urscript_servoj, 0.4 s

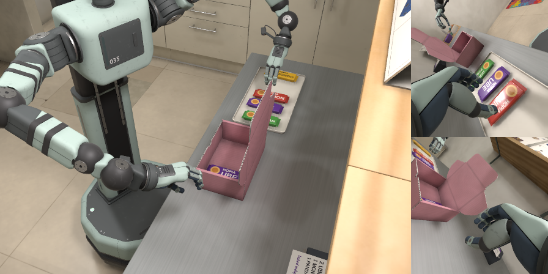R joints 104 45 58 81 4 -35 -93, 599 -133 988, 17 40 -90, 33 84 43, 30, tips 13 18 104, 18 60 105, 3 60 105, -10 61 102. L joints 140 40 -48 96 -54 -40 -93, 362 447 916, 1 0 -100, -42 91 -1, 52, tips 12 -7 105, 18 -71 105, 3 -72 105, -10 -72 102. Torso joints 730. Base. Camera 1127 -528 1779, -55 47 -69, 66 75 -1
servoj([1.8215, 0.7894, 1.0119, 1.4140, 0.0754, -0.6082, -1.6261]) # right
rq_move(162) # right
set_thumb([0.013, 0.018, 0.104]) # right
set_index([0.018, 0.060, 0.105]) # right
set_middle([0.003, 0.060, 0.105]) # right
set_ring([-0.010, 0.061, 0.102]) # right
servoj([2.4457, 0.6997, -0.8298, 1.6741, -0.9390, -0.7061, -1.6149]) # left
rq_move(89) # left
set_thumb([0.012, -0.007, 0.105]) # left
set_index([0.018, -0.071, 0.105]) # left
set_middle([0.003, -0.072, 0.105]) # left
set_ring([-0.010, -0.072, 0.102]) # left
set_torso([0.730])
set_base([0.000, 0.000, 0.0000])

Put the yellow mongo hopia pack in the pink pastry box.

servoj([1.8208, 0.7887, 1.0119, 1.4119, 0.0751, -0.6095, -1.6261]) # right
rq_move(161) # right
set_index([0.018, 0.061, 0.105]) # right
servoj([2.4415, 1.0094, -0.8312, 1.2528, -0.9916, -0.9854, -1.5791]) # left
set_thumb([0.013, -0.006, 0.105]) # left
set_middle([0.003, -0.071, 0.105]) # left
set_ring([-0.010, -0.071, 0.102]) # left
set_base([0.000, 0.000, -0.0001])
